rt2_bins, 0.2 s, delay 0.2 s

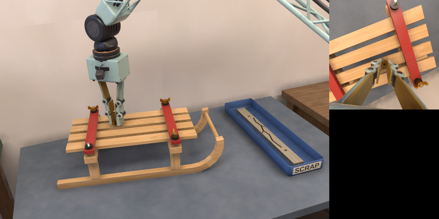R 873 296 172, 0 0 -100, 85 52 0, 17. Base. Camera -97 773 764, 72 -52 -47, -61 -79 -5

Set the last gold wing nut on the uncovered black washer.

0 127 130 143 128 128 140 255 128 128 128
